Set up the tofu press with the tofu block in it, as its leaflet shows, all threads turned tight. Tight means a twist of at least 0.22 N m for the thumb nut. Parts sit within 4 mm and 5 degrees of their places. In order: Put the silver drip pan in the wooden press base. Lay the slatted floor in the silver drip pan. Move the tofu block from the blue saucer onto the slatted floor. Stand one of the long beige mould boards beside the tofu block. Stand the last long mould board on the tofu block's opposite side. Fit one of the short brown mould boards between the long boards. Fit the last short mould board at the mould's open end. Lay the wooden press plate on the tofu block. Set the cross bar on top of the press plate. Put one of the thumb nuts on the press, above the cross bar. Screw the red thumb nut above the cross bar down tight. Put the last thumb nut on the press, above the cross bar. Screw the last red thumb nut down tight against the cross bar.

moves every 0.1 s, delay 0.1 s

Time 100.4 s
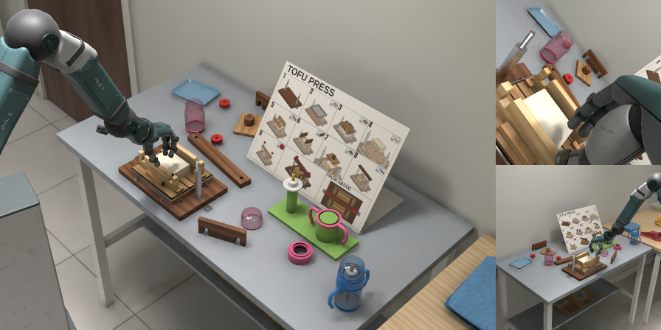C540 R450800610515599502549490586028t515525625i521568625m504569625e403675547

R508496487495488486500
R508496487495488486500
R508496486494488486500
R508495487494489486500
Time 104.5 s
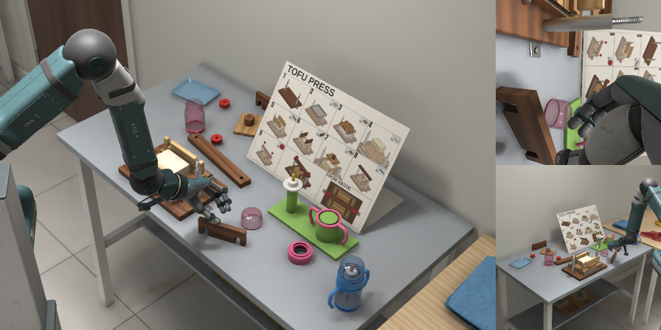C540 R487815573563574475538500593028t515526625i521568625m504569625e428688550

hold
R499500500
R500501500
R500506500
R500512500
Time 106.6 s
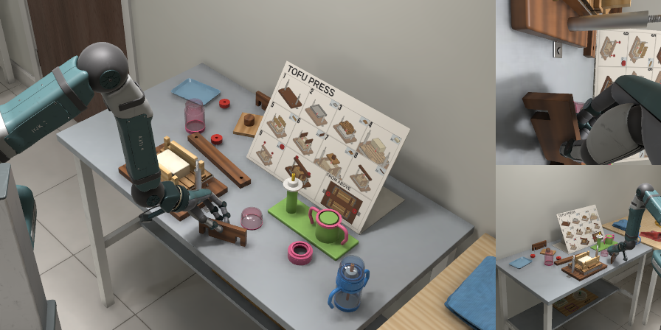C540 R488819574563574475537500593007t515537625i521558626m504559625e430691551

R513461519
R517458524500497500500
R518458526500497500500
R518458526500497500500
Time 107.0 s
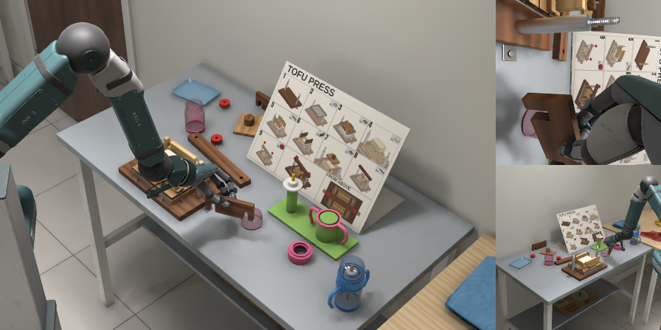C540 R493804582564574477534500594007t515537625i521558626m504559625e422680550

R518460526500497500500
R519461528500497500500
R521465530500497500500
R525477535500497500500
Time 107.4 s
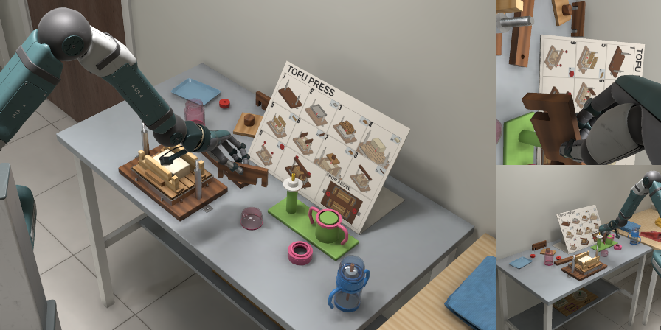C540 R501787594564574480530500595007t515537625i521558626m504559625e416675550

R528490540501497500500
R529498542501497500500
R527501541500497499500
R521501533500497499500
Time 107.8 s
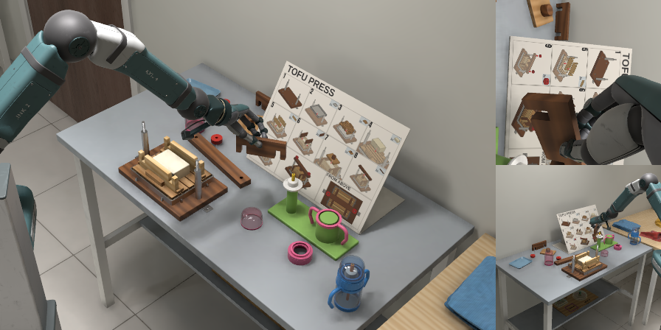C540 R514782611565574483526500597007t515537625i521558626m504559625e421683556

R515501524
R507501513
R502500505
hold
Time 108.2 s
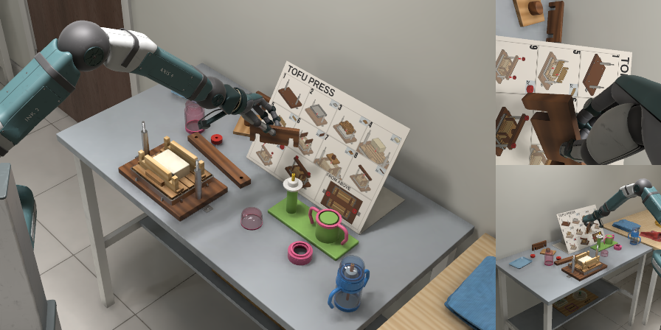C540 R519783619565574484524500597007t515537625i521558626m504559625e423688559

R499500500500500500500
hold
B500500507
B500500518
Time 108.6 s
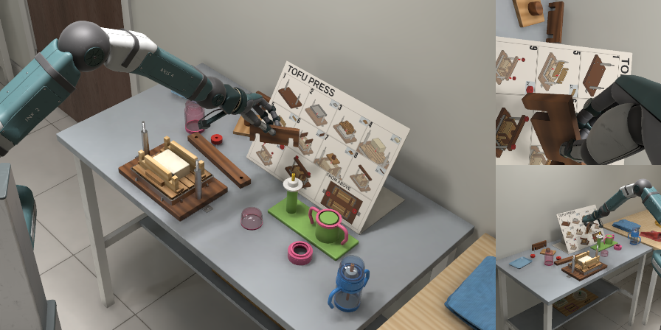C540 R518783621566574485522500597007t515537625i521558626m504559625e423688560

B500500532
R499500501 B500500543
R499500501 B500500554
R499500501 B500500562
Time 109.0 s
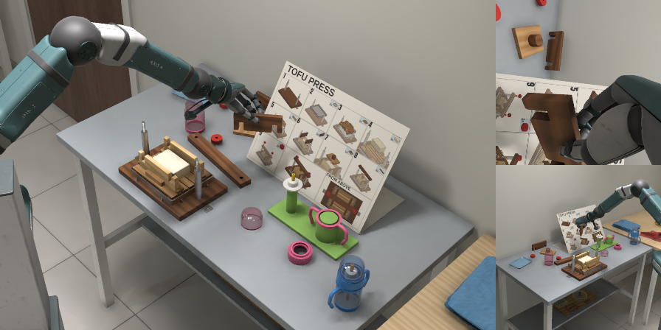C540 R503783638567574493511500599007t515537625i521558626m504559625e416688566

B500500570
R499499500 B500500574
Rt504518493 B500500577
B500500576
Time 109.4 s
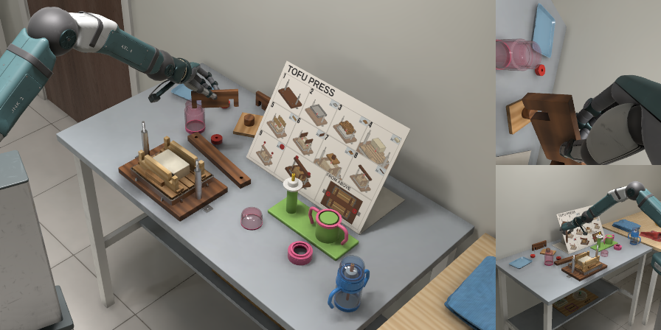C540 R470783665567574508489500599007t515537625i521558626m504559625e401688575

B500500574
B500500569
B500500563
R500500500 B500500554
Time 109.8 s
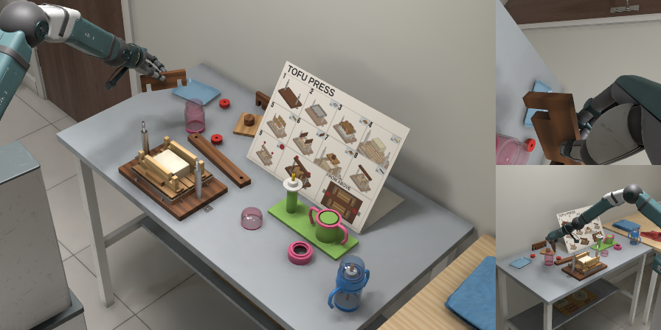C540 R434783683564574522468500595007t515537625i521558626m504559625e385688581

B500500544
B500500532
R501500500 B500500520
B500500508
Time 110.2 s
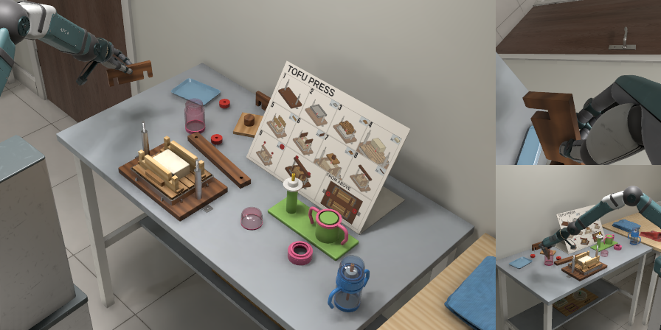C540 R415783689561574528458500591007t515537625i521558626m504559625e377688582

R501500500 B495500503
B487500505
B477500511
B468499516
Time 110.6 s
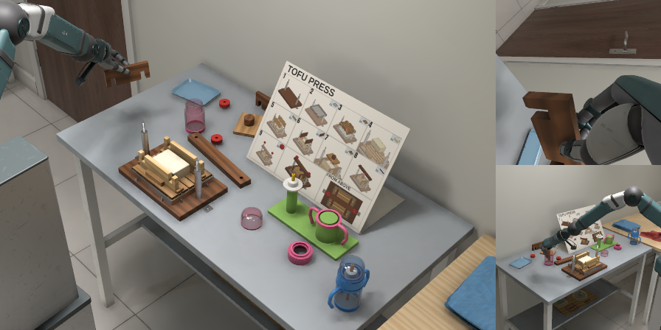C540 R416783686561574529457500590007t515537625i521558626m504559625e380688579

R500499499 B460499519
B453499521
R500499499 B447499524
B441498529
